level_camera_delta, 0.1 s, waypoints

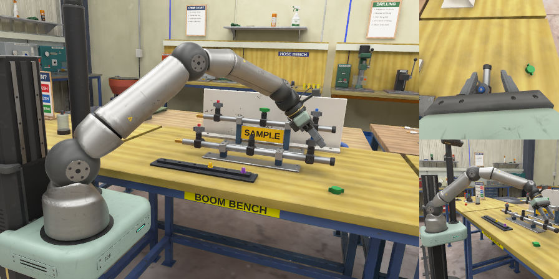R 384 256 1005, 66 73 -16, -23 0 -97, 53. Base. Camera 372, 1 25 97, 100 -4 0

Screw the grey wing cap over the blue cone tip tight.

R503499495500497500501 B499500500
